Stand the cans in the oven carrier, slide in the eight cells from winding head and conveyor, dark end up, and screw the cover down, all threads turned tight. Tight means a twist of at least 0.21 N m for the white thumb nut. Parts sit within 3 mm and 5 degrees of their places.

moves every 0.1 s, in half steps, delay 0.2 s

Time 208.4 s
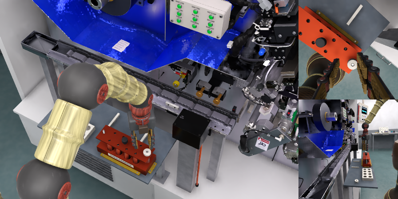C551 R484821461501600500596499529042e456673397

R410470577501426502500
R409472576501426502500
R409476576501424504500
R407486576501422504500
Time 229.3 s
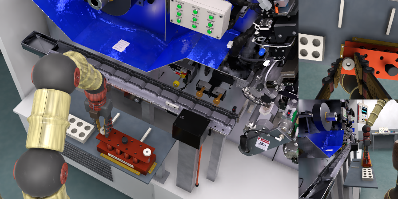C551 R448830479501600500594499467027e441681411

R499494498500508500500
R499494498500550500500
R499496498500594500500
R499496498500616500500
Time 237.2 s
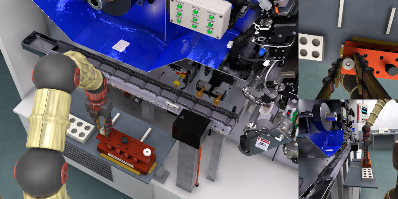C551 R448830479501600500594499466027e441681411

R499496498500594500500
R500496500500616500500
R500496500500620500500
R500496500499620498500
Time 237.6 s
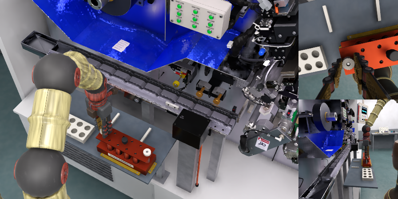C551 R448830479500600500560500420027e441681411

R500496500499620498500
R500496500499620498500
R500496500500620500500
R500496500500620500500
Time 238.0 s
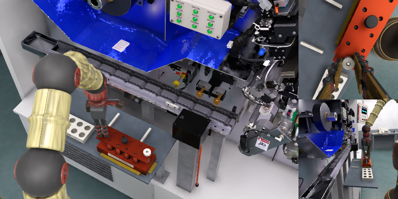C551 R448830479500600499475500403027e441681412

R500496500499620498500
R500496500499620498500
R500496500500620500500
R500496500502620499500
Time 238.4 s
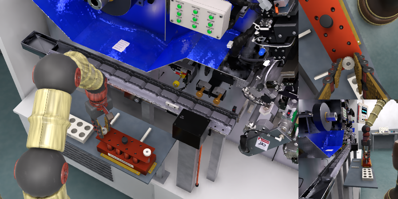C551 R448830479500600499409499459027e441681412

R500496500501620497500
R500496500501620497500
R502496499501620497500
R502496499501620497500
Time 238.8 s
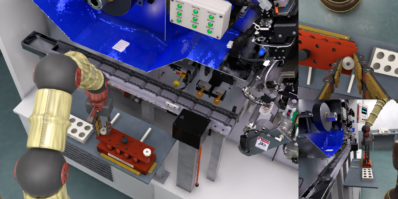C551 R448830479499600499411499545027e441681412

R502496499499620498500
R500496500499620498500
R500496500499620498500
R500496500499620498500
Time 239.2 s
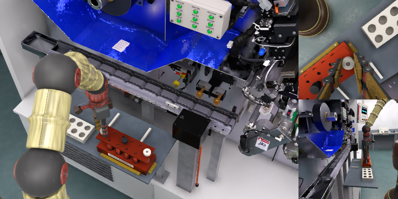C551 R448831479499600500480499598027e441681411

R499496498499620498500
R499496498499620498500
R499496498500616500500
R500496496500464500500
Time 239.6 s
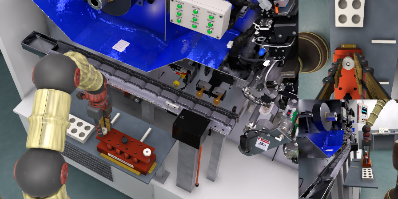C551 R448831479500600500563500577027e441681411

R502496495
hold
hold
hold
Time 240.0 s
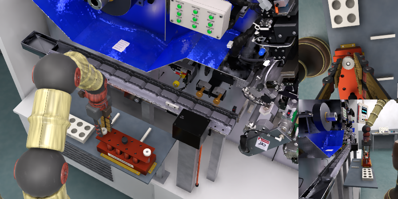C551 R448831479500600500551500586027e441681411

R499496498502510499500
R500496500503522501500
R500496500501530502500
R500496500500530500500
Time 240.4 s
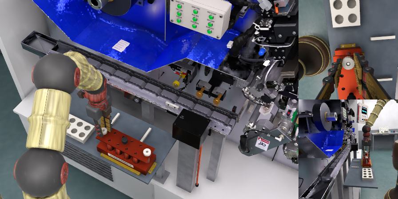C551 R448831479500600501557500582027e441681411

R500496500500528500500
R500496500502528499500
R502496499502518499500
hold
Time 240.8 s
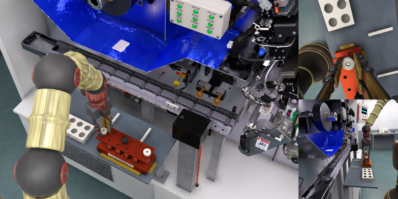C551 R448831479500600500572500569027e441681411

R501496497500504500500
hold
hold
R503496497500512500500
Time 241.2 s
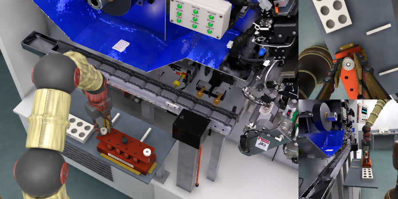C551 R448831479500600501574500567027e441681411

R503496497500522500500
R503496497500526500500
R502496499502528499500
R502496499502530499500
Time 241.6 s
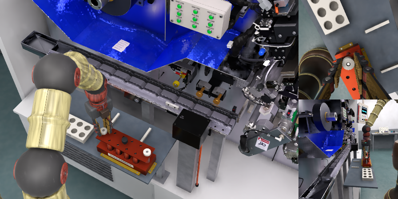C551 R448831479500600500582500558027e441681411

R502496499499526498500
R501496497499516498500
hold
hold
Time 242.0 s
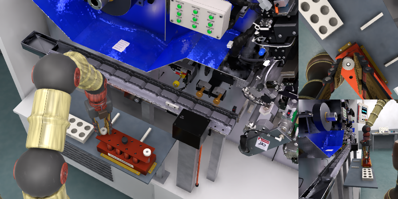C551 R448831479500600500590500543027e441681411

R503496497500510500500
R503496497500518500500
R501496497502520499500
R501496497502520499500
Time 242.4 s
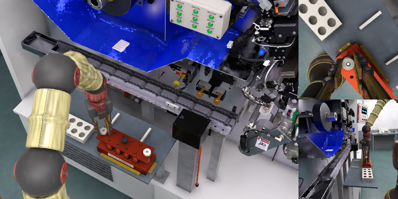C551 R448831479500600500593500538027e441681411

R501496497500522500500
R502496499500520500500
R501496497500514500500
hold
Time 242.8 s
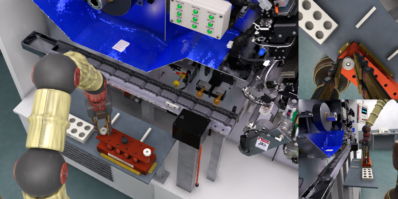C551 R448831479500600500597500525027e441681411

hold
R501496497500502500515
hold
hold
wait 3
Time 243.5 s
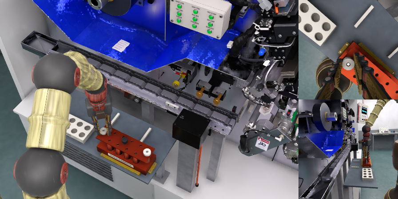C551 R448831479500600500597500523027e441681411

hold
hold
R500492496
R500472496
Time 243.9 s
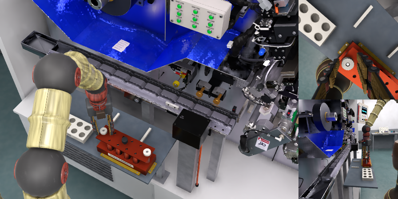C551 R448831480500600500597500522042e441681411

R498450494502496499500
R493434488502470499500
R490432478500440500500
R486434475498426501500
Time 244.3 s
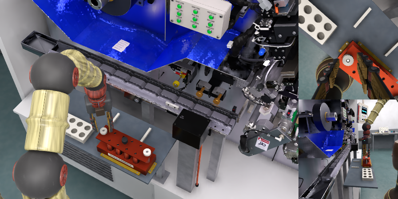C551 R448822478500600501595499531042e440676406

R486440475498426501500
R488454479498440501500
R492468486498460501500
R497484493500480500500
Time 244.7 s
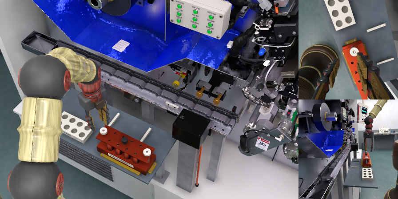C551 R445810474500600501567499574042e438668397

hold
R500498496
hold
hold
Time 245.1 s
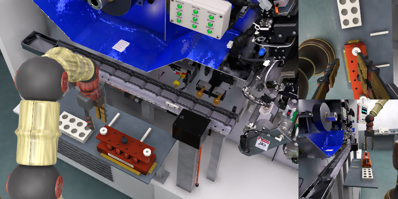C551 R444808473500600501560499580042e438668395

hold
hold
hold
hold
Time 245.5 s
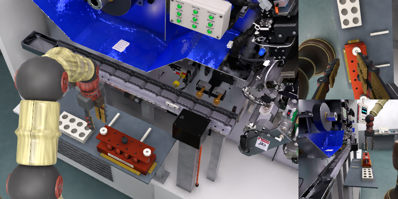C551 R444808473500600501560499580042e438667395

hold
hold
hold
hold
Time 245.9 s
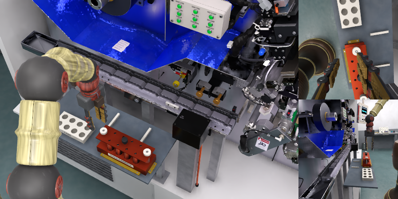C551 R444808473500600501560499580042e438668395

done
